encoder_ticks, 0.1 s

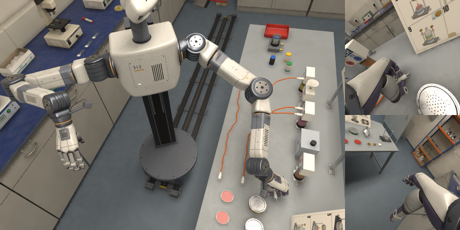R joints 107 88 -89 136 -104 78 -131, 421 -327 1116, 0 0 -100, 100 0 0, 96, tips 15 -12 123, 21 106 124, 4 106 125, -13 107 122, -28 104 102. L joints 65 43 -87 65 -140 72 -69, 658 422 808, 10 -5 -99, -33 -95 1, 2, tips 17 -34 106, 18 -57 107, 7 -45 63, -10 -42 57, -22 -41 52. Torso joints 728. Base. Camera 973 8 1928, -62 5 -78, 20 98 -10
3268,3053,1040,3594,868,2933,557,96,15,-12,123,21,106,124,4,106,125,-13,107,122,-28,104,102,2787,2532,1056,2787,452,2862,1259,2,17,-34,106,18,-57,107,7,-45,63,-10,-42,57,-22,-41,52,728,0,0,2048

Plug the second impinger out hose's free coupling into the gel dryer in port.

3268,3053,1039,3593,868,2932,556,96,15,-12,123,21,106,124,4,106,125,-13,107,122,-28,104,102,2804,2533,1081,2812,498,2953,1314,0,19,-48,99,22,-45,100,7,-45,63,-11,-42,57,-22,-42,51,728,0,0,2048
